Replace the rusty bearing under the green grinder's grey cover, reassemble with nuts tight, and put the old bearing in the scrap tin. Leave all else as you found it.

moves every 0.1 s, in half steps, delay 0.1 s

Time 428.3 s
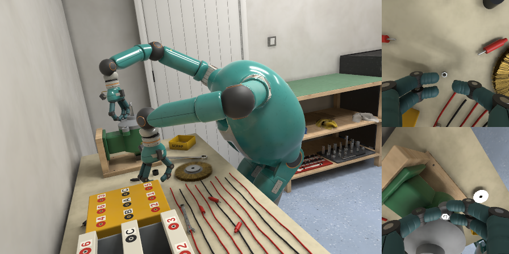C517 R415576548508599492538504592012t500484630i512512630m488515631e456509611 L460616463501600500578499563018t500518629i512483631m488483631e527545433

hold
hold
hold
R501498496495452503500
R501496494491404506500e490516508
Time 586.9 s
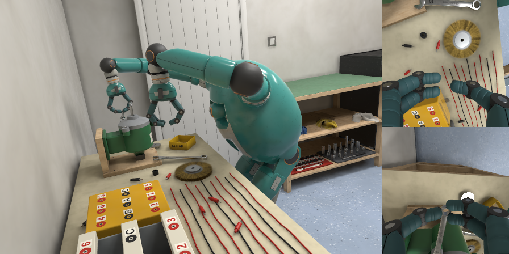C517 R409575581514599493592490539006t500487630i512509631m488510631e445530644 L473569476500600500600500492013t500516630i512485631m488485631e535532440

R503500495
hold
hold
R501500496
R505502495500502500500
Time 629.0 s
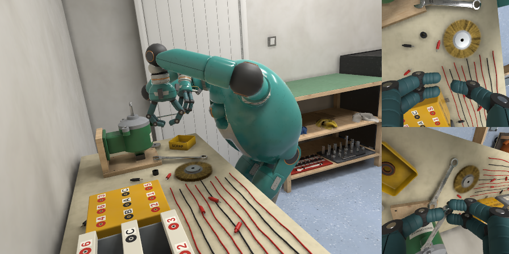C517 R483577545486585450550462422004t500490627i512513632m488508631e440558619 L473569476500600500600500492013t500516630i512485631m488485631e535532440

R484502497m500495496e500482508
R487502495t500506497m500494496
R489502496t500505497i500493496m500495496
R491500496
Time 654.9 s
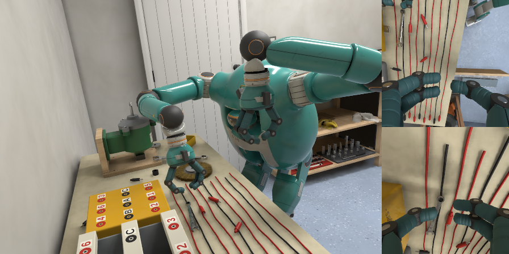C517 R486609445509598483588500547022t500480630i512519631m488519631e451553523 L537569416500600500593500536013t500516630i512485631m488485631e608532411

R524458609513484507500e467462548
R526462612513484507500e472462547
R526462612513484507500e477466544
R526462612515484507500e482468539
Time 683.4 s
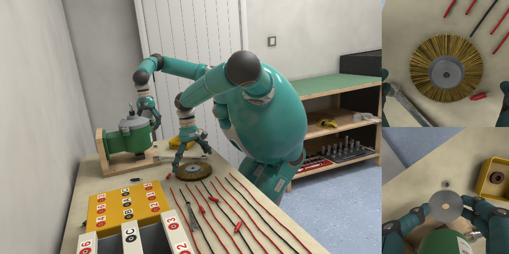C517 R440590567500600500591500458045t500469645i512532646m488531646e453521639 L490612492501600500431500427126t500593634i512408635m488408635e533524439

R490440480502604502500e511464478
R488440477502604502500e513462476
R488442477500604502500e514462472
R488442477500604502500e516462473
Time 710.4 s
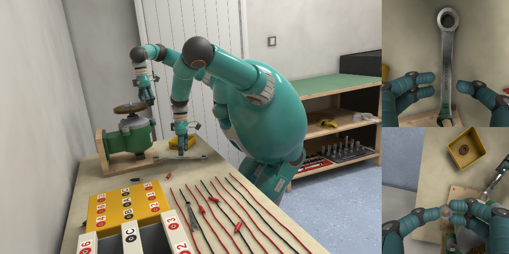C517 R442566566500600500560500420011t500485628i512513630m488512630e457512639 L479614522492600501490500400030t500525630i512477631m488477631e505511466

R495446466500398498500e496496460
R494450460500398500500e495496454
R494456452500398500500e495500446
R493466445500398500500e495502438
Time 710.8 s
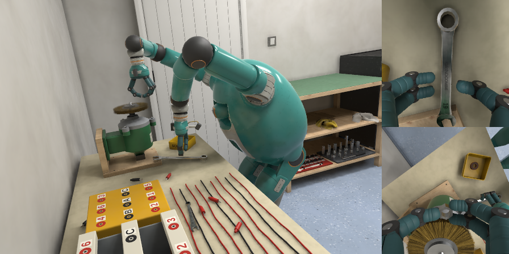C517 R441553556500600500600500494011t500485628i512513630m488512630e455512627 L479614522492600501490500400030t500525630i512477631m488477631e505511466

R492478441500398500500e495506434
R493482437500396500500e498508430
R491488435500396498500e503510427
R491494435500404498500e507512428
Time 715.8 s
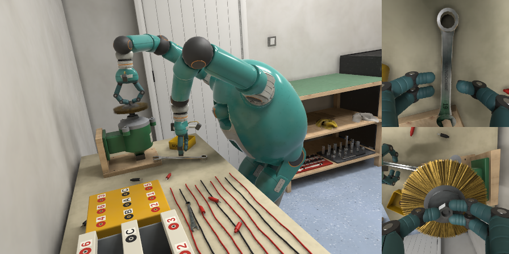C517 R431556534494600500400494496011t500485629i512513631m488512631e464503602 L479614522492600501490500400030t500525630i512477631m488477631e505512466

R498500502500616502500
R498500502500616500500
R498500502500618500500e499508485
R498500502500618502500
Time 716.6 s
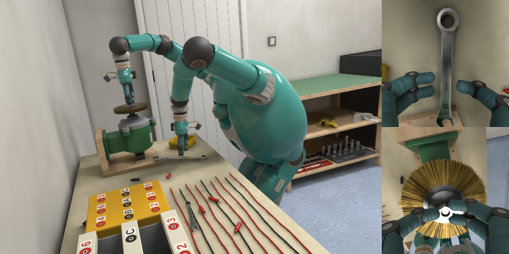C517 R431556534500600506490494599012t500484629i512513631m488512631e466503596 L479614522492600501490500400030t500525630i512477631m488477631e505511466

Rt500497500i500504500m500504500
Rt500496500i500505500m500505500
Rt500493501i500507500m500509500
Rt500494500m500506500
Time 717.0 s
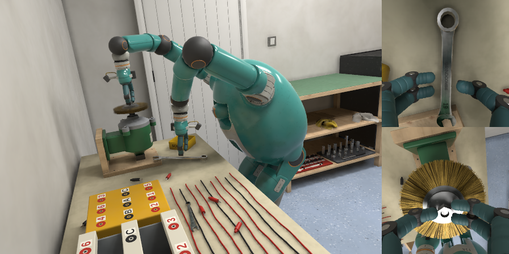C517 R431556534500600506490494599022t500479630i512518631m488517631e466503596 L479614522492600501490500400030t500525630i512477631m488477631e505511466

Rt500498500
hold
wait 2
R502498500494454499500
R502496500488410498500e487500532
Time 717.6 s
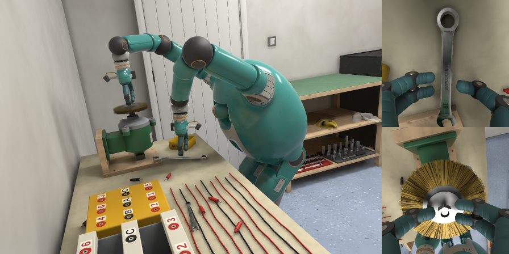C517 R431556534500600506490494599028t500477630i512522631m488521631e466503596 L479614522492600501490500400030t500525630i512477631m488477631e505511466

R500496500491394496500
R500498500496392497500
R500500500500390498500e489514506
R500500500500390500500
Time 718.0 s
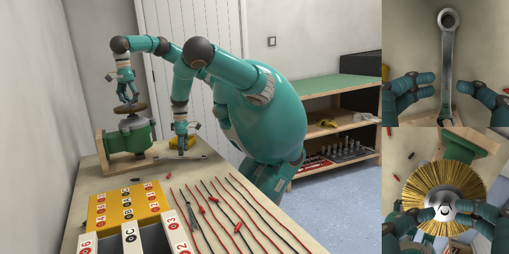C517 R431556534500600500426500567027t500477630i512522631m488521631e463505601 L479614522492600501490500400030t500525630i512477631m488477631e505511466

R500500500500392500500
R500500500500392498500e489516502
R500500500500392498500
R502500500500390498500e491512502
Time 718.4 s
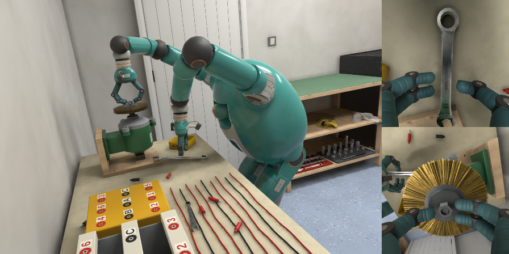C517 R431555534500600500400500492027t500477630i512522631m488521631e461508601 L479614522492600501490500400030t500525630i512477631m488477631e505511466

R500500500500392498500
R500500500500392498500
R500502500500392498500e494512499
R500500500500392500500
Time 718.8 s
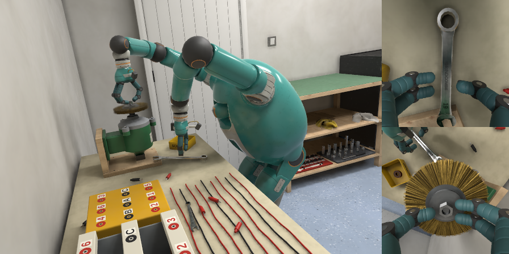C517 R431556534500600500446500416027t500477630i512522631m488521631e458512602 L479614522492600501490500400030t500525630i512477631m488477631e505511466

R500498500498390500500
R498500500500390498500e496512501
R498500500500392498500
R500500500500392500500
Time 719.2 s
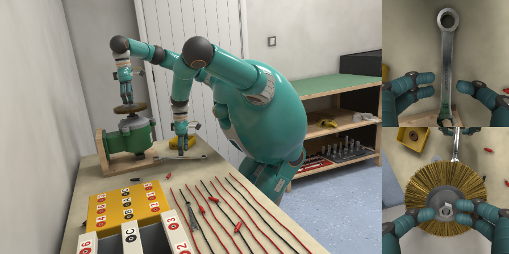C517 R431555534500600500514500401027t500477630i512522631m488521631e457514602 L479614522492600501490500400030t500525630i512477631m488477631e505511466

R500500500500392500500e494512499
R500500500500392498500
R500500498500390498500e498508498
R500500498500390500500
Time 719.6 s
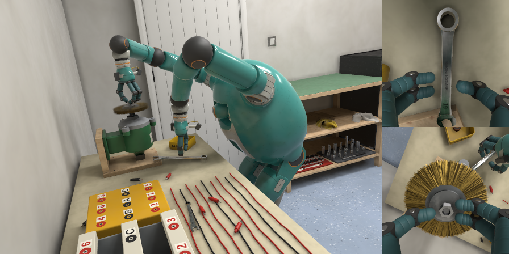C517 R431555534500600500587500450027t500477630i512522631m488521631e456517601 L479614522492600501490500400030t500525630i512477631m488477631e505511466

R500500500500392500500
R500504500500392498500e496512499
R500504500500392498500
R500502500500398500500t500506500i500496500m500495500
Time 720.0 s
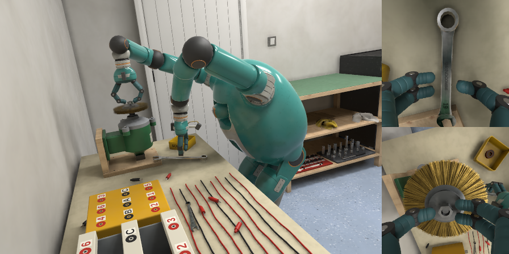C517 R431556534500600500598500520027t500477630i512522631m488521631e455519601 L479614522492600501490500400030t500525630i512477631m488477631e505511466

R500502498500436500500t500507500i500495500
R500502500500478500500i500495500m500495500
Ri500495500m500494500
Rt500497500i500495500m500494500
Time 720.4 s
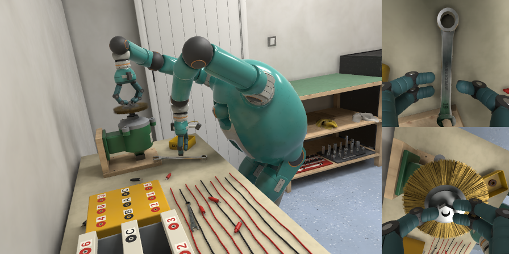C517 R431556534500600500577500563017t500483630i512517631m488517631e454521600 L479614522492600501490500400030t500525630i512477631m488477631e505511466

Ri500495500m500494500
Ri500495500m500499500
Ri500495500m500501499
Rt500502500i500499500m500498499
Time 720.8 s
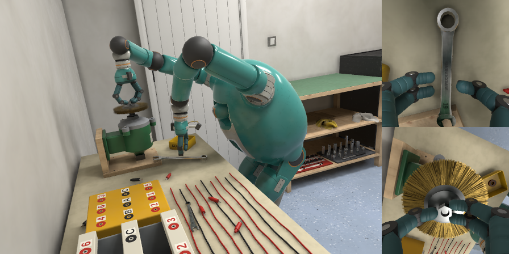C517 R431556534500600500578500563015t500480630i512512631m488513632e454521601 L479614522492600501490500400030t500525630i512477631m488477631e505511466

Rt500505498i500498498m500495498
Rt500508497i500497497m500493497
Rt500508496i500495497m500492496
R498500500500508500500i500495497
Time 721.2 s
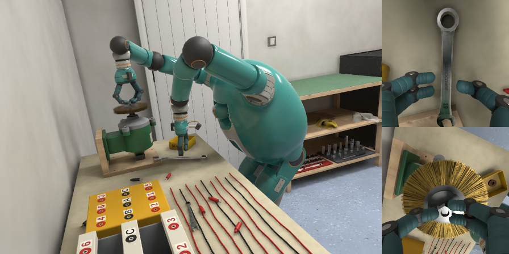C517 R431556534500600500578500563012t500483629i512511630m488512631e454521601 L479614522492600501490500400030t500525630i512477631m488477631e505511466

R498500500500548500500t500506497i500494497e504490501
R498500500500590502500t500506497m500491496
R498500500500612502500t500507497
R498500500500616500500i500493497e505488503
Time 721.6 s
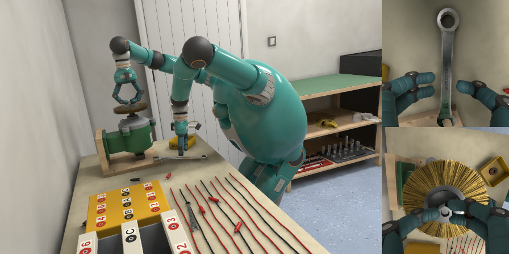C517 R431556534500600500594500533011t500484629i512511630m488512631e455520601 L479614522492600501490500400030t500525630i512477631m488477631e505511466

R498500500500616500500
R498500502502616502500
R498500502502618502500e507486504
R498500502500618502500
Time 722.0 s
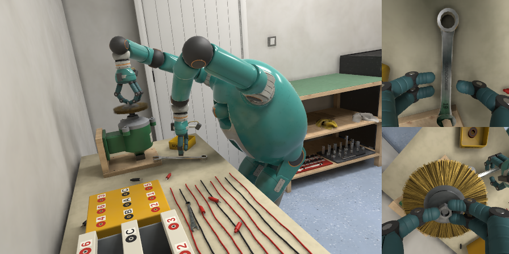C517 R431556534500600500581500441011t500484629i512511631m488512631e456516601 L479614522492600501490500400030t500525630i512477631m488477631e505511466

R500500502500616502500
R500500502500618500500e506486501
R500500502500618500500
R500500502502616500500e510484500
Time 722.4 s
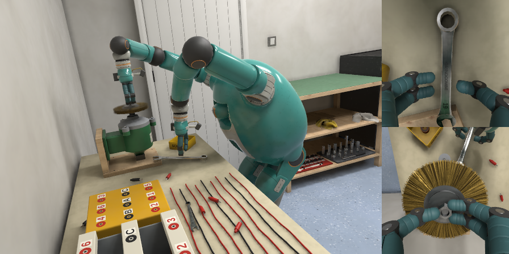C517 R431556534500600499518499402011t500484629i512511631m488512632e457515602 L479614522492600501490500400030t500525630i512477631m488477631e505511466

R500500502502616500500
R500500502502616500500
R502500502500616502500e510480502
R502500502500616502500
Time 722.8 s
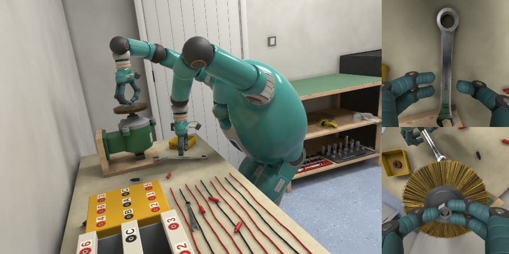C517 R431556534500600500429500430011t500483629i512511631m488512632e459511602 L479614522492600501490500400030t500525630i512477631m488477631e505511466

R502500502500616500500
R502500502500616500500m500490494e511484498
R502500502502616500500
R502500502502616500500e513482495
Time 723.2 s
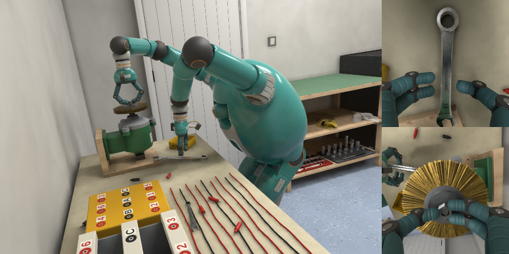C517 R431556534499600499400500509011t500484629i512511631m488512632e461507601 L479614522492600501490500400030t500525630i512477631m488477631e505511466

R502500502500614500500
R502500500500614500500e515482495
R500500500500616500500
R500500500500616502500
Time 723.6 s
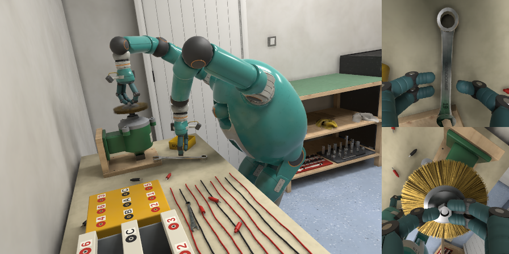C517 R431556534500600500434500575011t500483629i512511631m488512631e463504600 L479614522492600501490500400030t500525630i512477631m488477631e505511466

R500500500500616502500e518480493
R500500500500608500500t500506497i500495497m500493496
R500500500500568500500t500502499i500498499m500498499
Rt500499500i500501500m500501500
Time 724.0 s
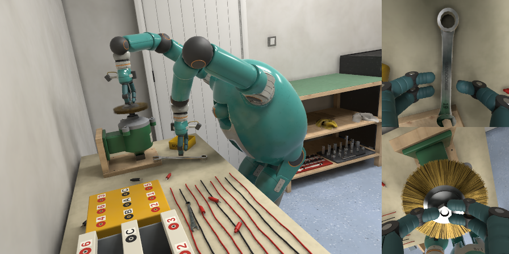C517 R431556534500600500518500598011t500483630i512511631m488512631e467501599 L479614522492600501490500400030t500525630i512477631m488477631e505511466

Rt500498500i500502500m500502500
R498500500500500500500t500497500i500504500m500504500
Rt500496500i500505500m500505500
R500500500t500493500i500510500m500510499
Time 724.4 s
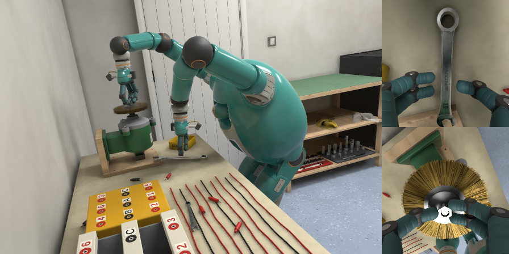C517 R431556534500600500523500597016t500481630i512513631m488515632e467501599 L479614522492600501490500400030t500525630i512477631m488477631e505511466

Rt500497500i500508500m500508499
Ri500505500m500505499
Rm500501500
hold
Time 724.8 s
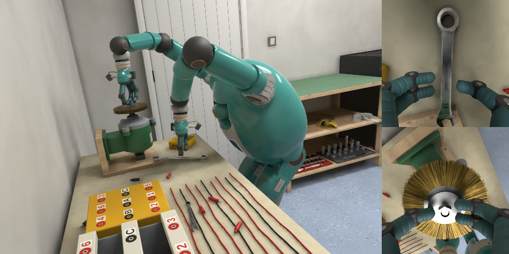C517 R431556534500600500523500597028t500477630i512521631m488522631e467501599 L479614522492600501490500400030t500525630i512477631m488477631e505511466

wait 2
R500498500500452500500
R500496500500402500500e489510506
R500498500500384500500
R502498500500384498500
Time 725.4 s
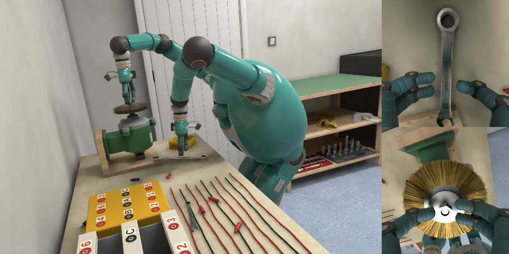C517 R431556534500600500477500597028t500477630i512521631m488522631e465503600 L479614522492600501490500400030t500525630i512477631m488477631e505511466

R500500500500382498500e489516506
R500500500500382498500
R500500500500384500500
R500500500500384500500e489514506
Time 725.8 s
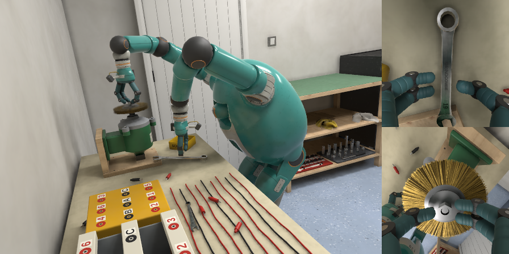C517 R431556534500600500416500553028t500477630i512521631m488522631e463506601 L479614522492600501490500400030t500525630i512477631m488477631e505511466

R500500502500382498500
R502500500500382498500
R500502500500384498500e491514502
R500500500500382498500
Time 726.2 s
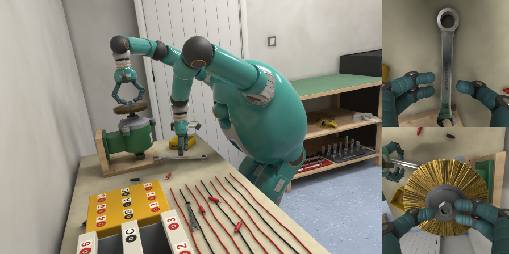C517 R431556534500600500405500470028t500477630i512521631m488522631e460509602 L479614522492600501490500400030t500525630i512477631m488477631e505511466

R500500500500382498500
R500500500500382498500e492516500
R500500500500384498500
R500500498498384500500e494510501
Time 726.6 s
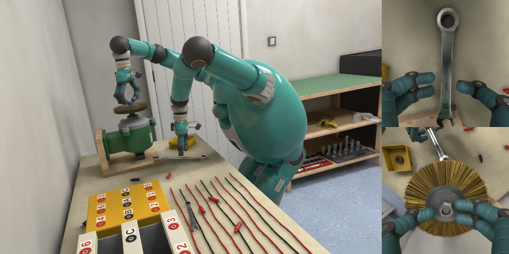C517 R431556534500600500473500404028t500477630i512521631m488522631e457513602 L479614522492600501490500400030t500525630i512477631m488477631e505511466

R500500500498382500500
R500500500500382500500
R500500500502382498500e497512495
R498500500500384498500
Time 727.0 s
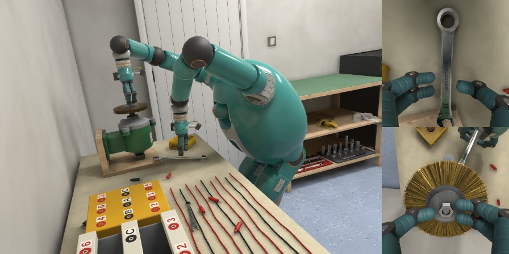C517 R431556534500600499547500412028t500477630i512521631m488522631e456516602 L479614522492600501490500400030t500525630i512477631m488477631e505511466

R498500498500384500500
R500504498500382500500e496508497
R502504500500382498500
R500502500500392498500t500505500i500495500m500496500
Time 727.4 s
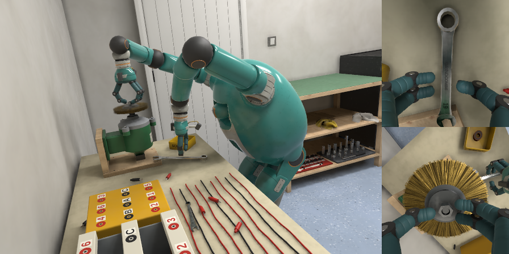C517 R431556534500600500598500480028t500477630i512521631m488522631e455518601 L479614522492600501490500400030t500525630i512477631m488477631e505511466

R500504500500432500500t500506500m500495500
R500502500500476500500i500495500m500495500
R500500500500496500500t500503500i500494500m500495500
Rt500502500i500495500m500495500
